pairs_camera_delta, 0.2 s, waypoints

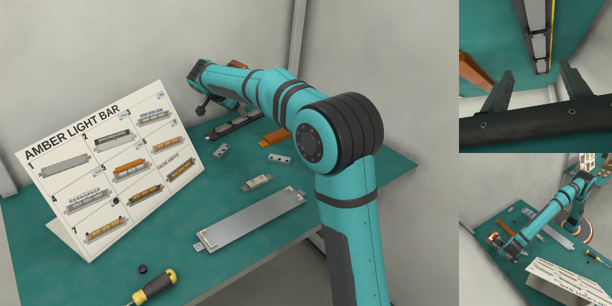R 23 -147 1232, 44 34 83, -71 -43 55, 64. Camera 732, -1 -78 -63

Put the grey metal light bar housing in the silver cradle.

position x=+0 y=+5 z=+19 rotation rx=+1.8 ry=+4.5 rz=+1.9
